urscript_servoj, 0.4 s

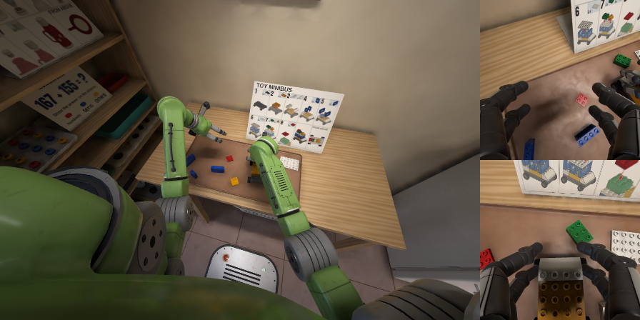R joints -32 -17 80 40 13 -89 142, 566 45 66, 51 6 -86, 12 -99 0, 46, tips 18 -31 147, 18 31 147, -18 37 147, -18 -36 147. L joints 20 -21 79 65 63 -118 95, 569 272 173, 53 -22 -82, -39 -92 0, 88, tips 18 52 147, 18 -52 147, -18 -52 147, -18 51 147. Torso joints 669. Base. Head 15 56. Camera 100 20 704, 54 15 -83, 26 -96 0
servoj([-0.5658, -0.2964, 1.3897, 0.7023, 0.2227, -1.5517, 2.4793]) # right
rq_move(162) # right
set_thumb([0.018, -0.031, 0.147]) # right
set_index([0.018, 0.031, 0.147]) # right
set_middle([-0.018, 0.037, 0.147]) # right
set_ring([-0.018, -0.036, 0.147]) # right
servoj([0.3497, -0.3590, 1.3854, 1.1281, 1.0953, -2.0565, 1.6537]) # left
rq_move(78) # left
set_thumb([0.018, 0.052, 0.147]) # left
set_index([0.018, -0.052, 0.147]) # left
set_middle([-0.018, -0.052, 0.147]) # left
set_ring([-0.018, 0.051, 0.147]) # left
set_torso([0.669])
set_base([0.000, 0.000, 0.0000])
set_head([0.2661, 0.9698])

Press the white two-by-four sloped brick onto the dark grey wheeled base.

servoj([-0.5635, -0.2891, 1.3561, 0.6922, 0.2088, -1.5135, 2.4685]) # right
set_middle([-0.018, -0.004, 0.133]) # right
set_ring([-0.018, 0.004, 0.133]) # right
servoj([0.3485, -0.3511, 1.3826, 1.1211, 1.0939, -2.0558, 1.6539]) # left
rq_move(77) # left
set_index([0.018, -0.051, 0.147]) # left
set_base([0.000, 0.000, -0.0001])
